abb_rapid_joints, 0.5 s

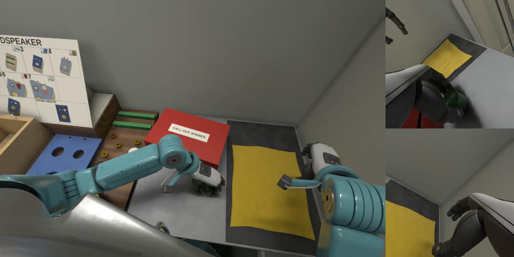R joints 7 1 -19 136 -19 -88 17, 441 -164 183, 24 -2 -97, 97 -10 24, 65, tips 15 7 124, 21 87 126, 4 87 125. L joints 15 29 -42 115 44 -67 -28, 335 65 30, 0 0 -100, -28 96 0, 35, tips 15 -21 124, 21 -71 125, 4 -72 125. Torso joints 310. Base. Head 24 53. Camera 135 30 618, 56 24 -79, 40 -92 0
T_ROB_R: MoveAbsJ [6.9,0.7,-19.0,136.5,-18.6,-88.4,17.4], vmax, fine, tool0;
T_ROB_R: g_MoveTo 64.9;
T_ROB_R: Set_thumb [15.2,7.1,124.4];
T_ROB_R: Set_index [21.1,87.1,125.6];
T_ROB_R: Set_middle [4.1,86.9,125.1];
T_ROB_L: MoveAbsJ [15.2,28.6,-41.6,115.0,43.7,-67.0,-28.0], vmax, fine, tool0;
T_ROB_L: g_MoveTo 35.0;
T_ROB_L: Set_thumb [15.0,-21.4,124.4];
T_ROB_L: Set_index [21.2,-71.2,125.3];
T_ROB_L: Set_middle [3.6,-71.6,125.3];
Set_torso [310.2];
Set_base [0.0,0.0,0.0];
Set_head [23.6,52.6];

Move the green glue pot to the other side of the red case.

T_ROB_R: g_MoveTo 65.2;
T_ROB_R: Set_thumb [15.4,7.1,124.4];
T_ROB_R: Set_index [21.0,87.0,125.7];
T_ROB_L: MoveAbsJ [15.2,28.6,-41.6,115.1,43.8,-67.1,-27.9], vmax, fine, tool0;
T_ROB_L: g_MoveTo 40.3;
T_ROB_L: Set_thumb [14.8,-18.3,124.7];
T_ROB_L: Set_index [21.2,-74.4,125.6];
T_ROB_L: Set_middle [3.7,-74.7,125.6];
Set_base [0.0,0.1,0.0];
Set_head [23.6,52.7];
